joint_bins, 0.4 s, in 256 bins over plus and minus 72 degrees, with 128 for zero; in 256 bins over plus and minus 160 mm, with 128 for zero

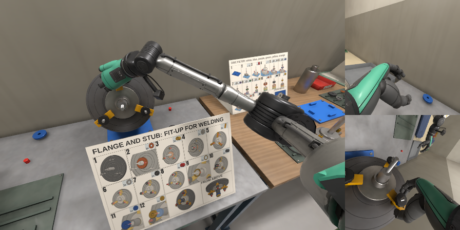R joints 67 28 -59 96 53 -53 -71, 616 7 303, 91 1 -41, -15 94 -31, 48, tips 16 16 124, 24 79 125, 6 78 125, -10 40 58, -22 40 54. L joints 93 87 -128 100 -40 -38 -172, 534 501 163, 82 -24 -51, -47 -80 -38, 52, tips 16 -13 124, 24 -80 125, 6 -81 125, -10 -40 66, -21 -39 60. Torso joints 365. Base. Head -18 40. Camera 92 -27 565, 71 -24 -66, -31 -95 1

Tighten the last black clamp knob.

157 109 105 104 140 86 69 129 127 128 128 128 127 128 128 128 128 128 128 130 129 127 132 128 128 128 128 128 128 128 139 128 128 128 128 128 128 128 128 128 128 128 128 128 128 128 128 128 128 128 128 128
